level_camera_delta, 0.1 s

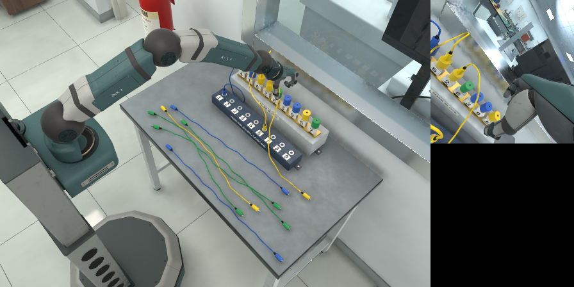R 248 1070 970, 17 98 -12, 77 -6 63, 42, tips 16 4 124, 16 79 111, 6 43 74. Base. Camera 2125, -1 82 57, 100 1 0

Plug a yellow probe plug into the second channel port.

R515510448492497493488t500510486i501490496m500500501 B500500500
